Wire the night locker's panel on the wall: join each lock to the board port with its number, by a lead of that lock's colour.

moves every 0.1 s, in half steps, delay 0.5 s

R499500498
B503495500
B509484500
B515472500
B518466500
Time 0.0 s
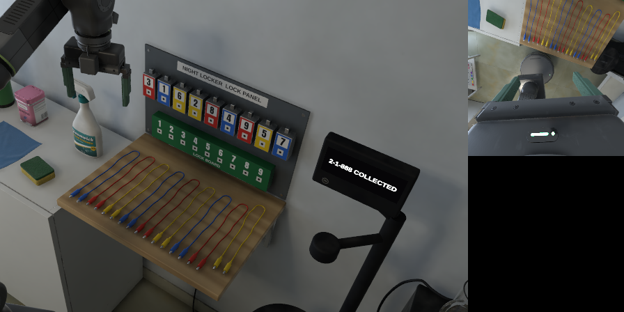C540 R445645460500600500599500489110e394611387

B516470500
B509483500
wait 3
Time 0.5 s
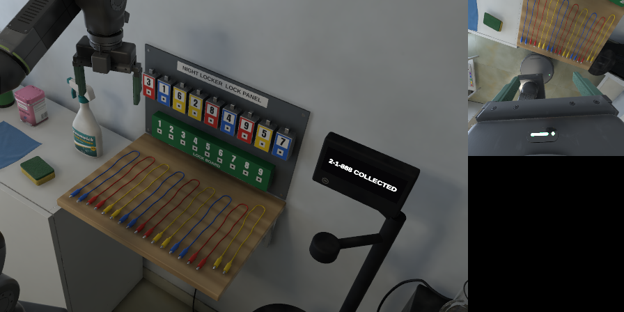C540 R453645463500600500599500489110e401611389

R503500501
hold
hold
hold
R513504506514508496460
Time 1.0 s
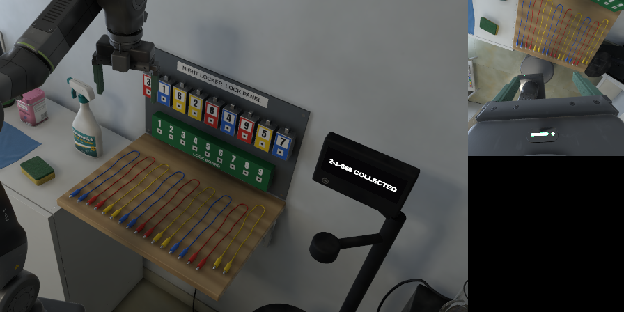C540 R459645465500600500599500489110e409611392

R533508514531520489460
R554514519547530483460
R569516524556536479460
R573516523559536480460
R565512519555534482460
R548508514543526486463
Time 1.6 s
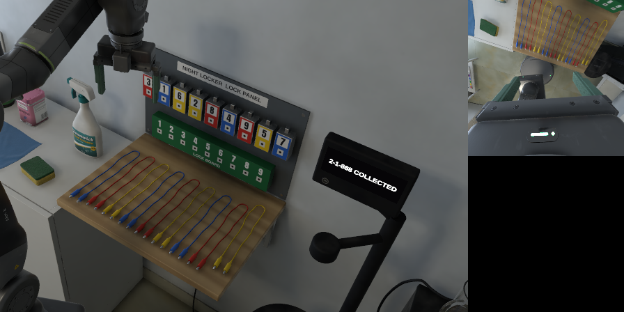C540 R461645466501600503599499487110e409611391

R529504507527516489500
R513502506513508494500
R504500502
hold
hold
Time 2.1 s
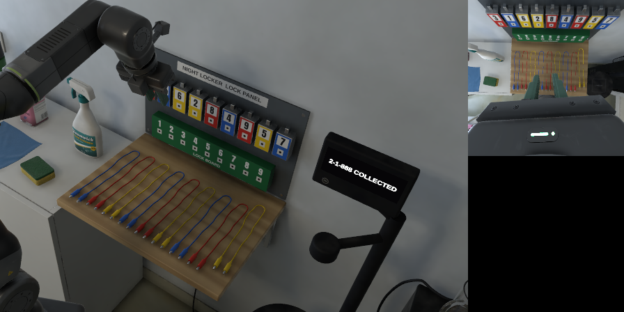C540 R478649472523586545590498457017e402611379

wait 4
R498500501
hold
hold
hold
R497504499
R497516499e499518498
R500532500e499536498
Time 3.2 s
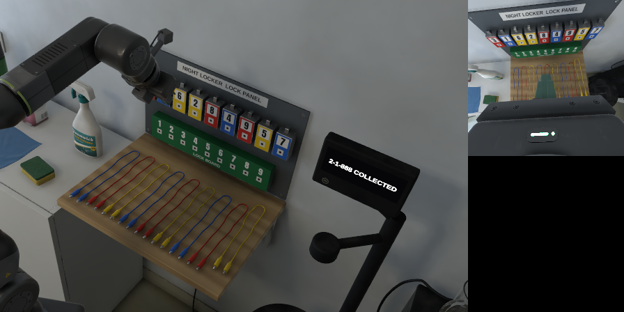C540 R482650473531579553587500450000e400611376

R500546500e500546500
R500554500e499544498
R498552501e499542498
R498542501e499542498
R499538498e499542498
R499528498e500542500
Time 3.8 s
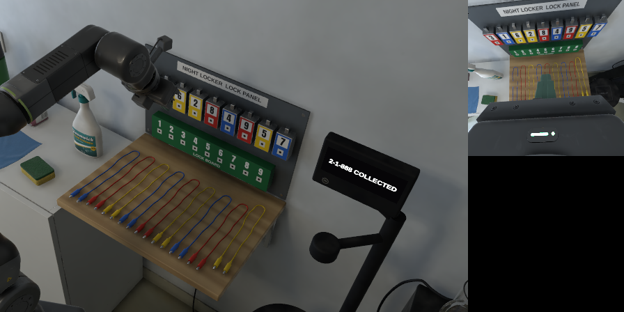C540 R482655473531579553587500450000e400615375

R500514500e500526500
hold
hold
hold
hold
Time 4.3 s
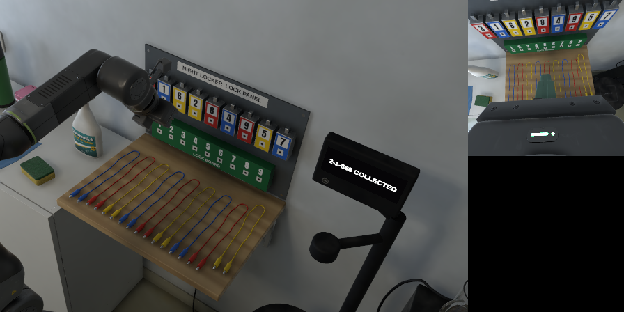C540 R482668473531579553587500450000e399626375

R497524495490500507500
R496548491480500513500
R496562491474500515500
R495560489472500516500
R494560487472500516500
R496558486474500515500
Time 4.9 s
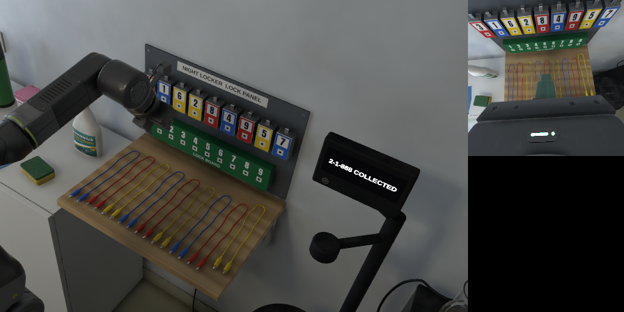C540 R482669473531579553587500450000e400630376

R495556489474500515500
R495550489476500514500
R497532492484500508500
R498512497
R499502498
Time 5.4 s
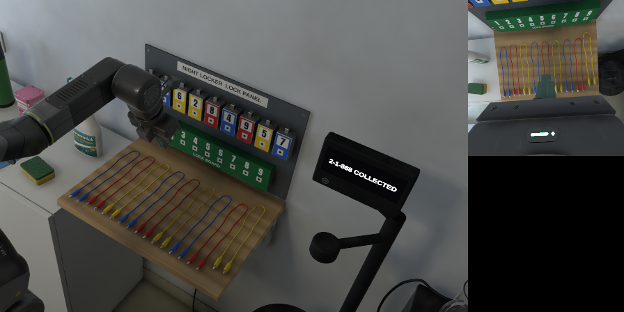C540 R481683470520592534587500450000e405629384

R499500498500500500500
hold
hold
hold
R485504503496478501500
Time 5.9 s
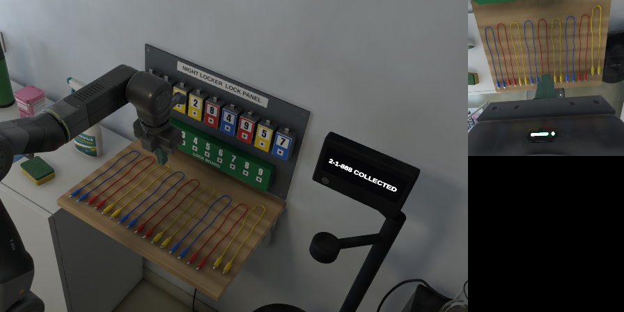C540 R480694468511598518587500450000e410629391

R471510507489452502500
R454516514485428503500
R442522517483412507500
R433526518484404508500
R430526518486400512500
R426528518490400514500
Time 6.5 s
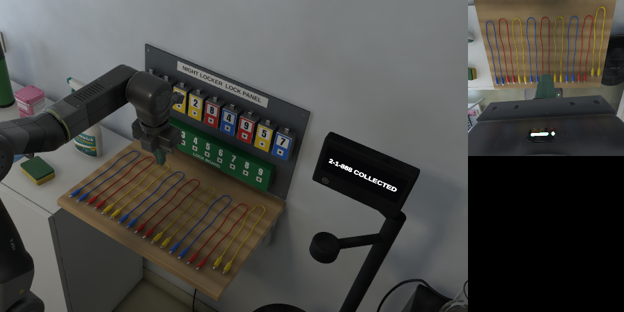C540 R478694468508598517592499460000e410629391

R425530521491402516500
R425530521492402517500
R424532519494402521500
R426534518497402524500
R426536518498402526500
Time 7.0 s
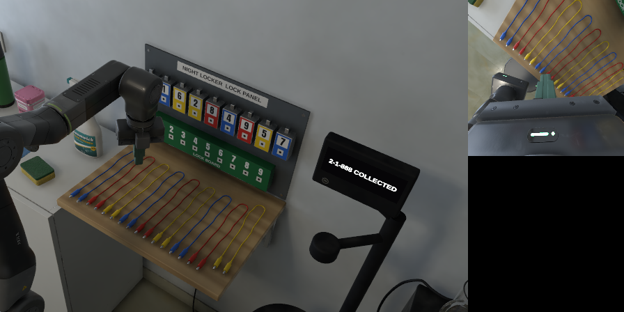C540 R462701473492600503591506541000e412630397

R427538520500404529500
R426540518501406533500
R428544519500406536500
R432550517501408538500
R438558515502414539500
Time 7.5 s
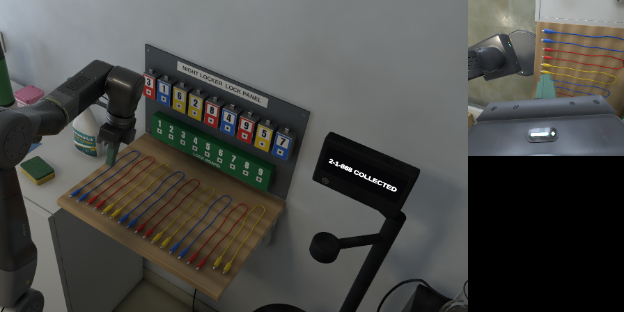C540 R442710479480597484522520595000e413631406

R447562511503424537500
R465558509502450525500
R483546504502478513521
R494528499501494504500
R499512498
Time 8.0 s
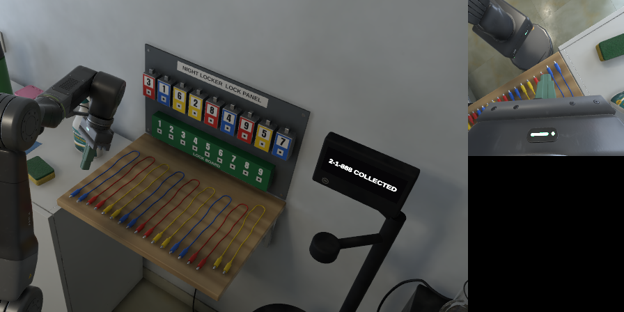C540 R423722484473589463436513576000e411636422

hold
R499500498
hold
hold
hold
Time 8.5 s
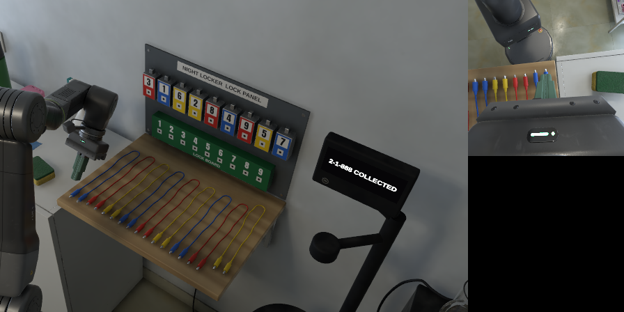C540 R417734486472585455415500552010e410640433

hold
R501498497
R502496496
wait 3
R498524494498498501500
R498546489
R496550491498498501500
R497536492
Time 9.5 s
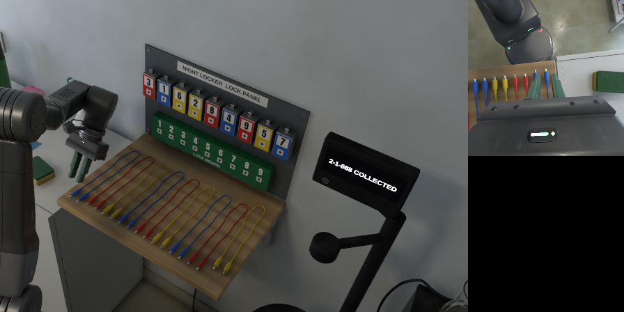C540 R417734486472585455415500553021e410640433

R498526494
R498518494
R498510497
R499504498
hold
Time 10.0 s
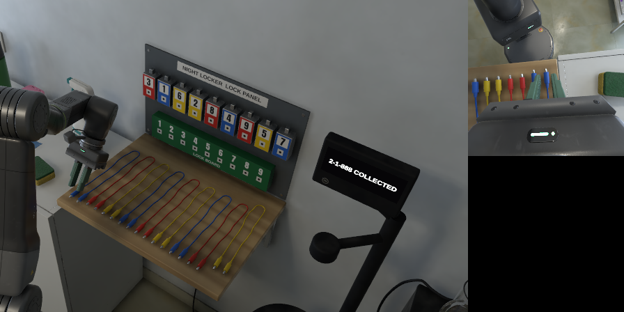C540 R416742484472584454414500551021e410642436

R501500497500500500479
hold
hold
hold
hold
hold
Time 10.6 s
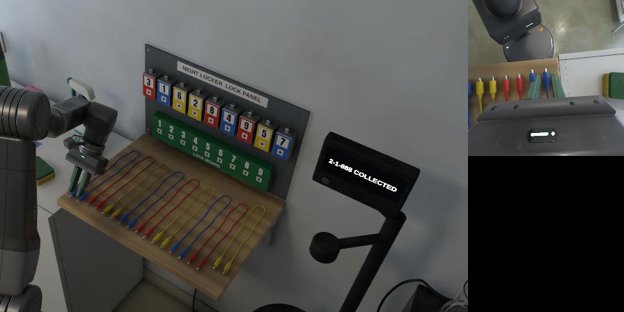C540 R416746484472584454414500551021e410643438

R506470506500508493500
R512440514502522484500
R523426523503548469500
R532432529504570456500
R536444536507582452500
R539458537510586455500
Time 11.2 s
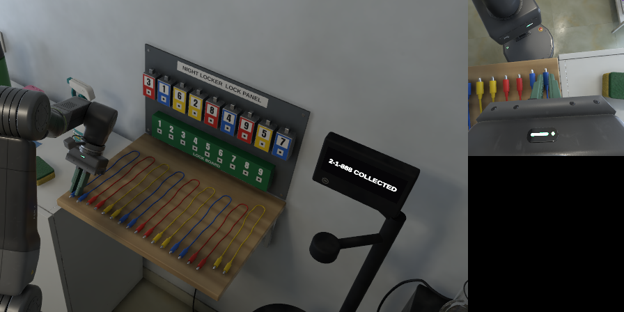C540 R416746484472584453415501552010e410643438

R539472537513588458500
R541480535516588463500
R542484537519590468500
R543488539522592471500
R542492542525592476500
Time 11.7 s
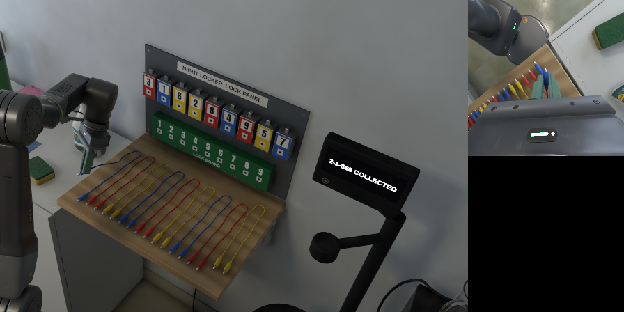C540 R424729492481594471458520589010e410638428

R542494542528592481500
R545496542533592488500
R546498544535590491500
R548500547537590497500
R549502549540590502500
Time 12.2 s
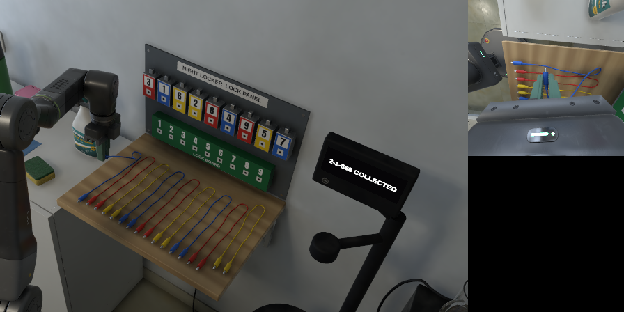C540 R435725502498600496543505590010e410636422

R552506552543588507500
R552508559545584510500
R554512567548578514500
R556514569544570516500
R543516558529544512500
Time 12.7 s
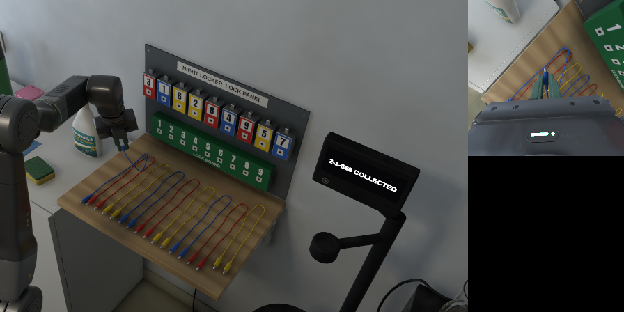C540 R447724515513597522595481526010e411635420

R529512540513518506500
R516506523
R507502510
hold
hold
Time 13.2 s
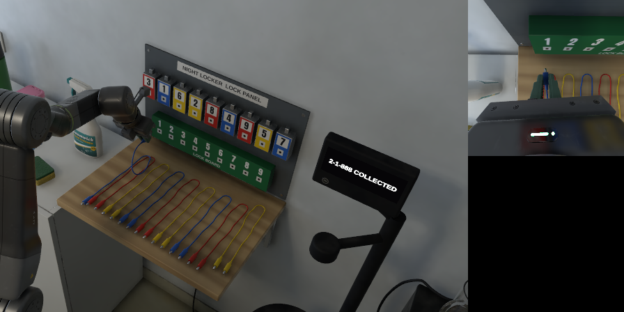C540 R462727532526586544588497453010e414638427

hold
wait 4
R503498505
R508498512498500501500
R509500513
R507498510
